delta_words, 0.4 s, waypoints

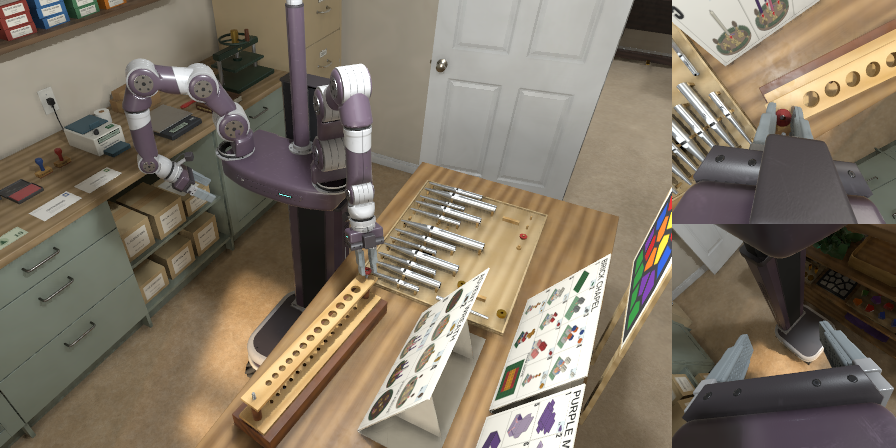R -445 996 1402, 69 68 25, 34 0 -94, 94. L 85 967 984, 11 94 -32, -95 1 -31, 23. Base. Camera 1147, 0 63 77, 100 0 0

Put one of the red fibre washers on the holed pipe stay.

R away 1 L right 1 down 13 away 1 tipaway 0 close 9 B500500500
